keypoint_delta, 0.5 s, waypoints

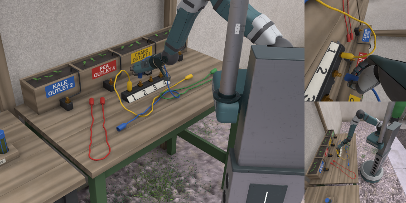R -47 824 1563, -9 67 73, -99 -1 -11, 14, tips 16 31 124, 20 62 125, 3 60 125. Base. Camera 1783, 1 53 85, 100 -1 0

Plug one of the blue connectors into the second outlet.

R500518500486501497514501500t502529488i499480492m501490495 B500500500
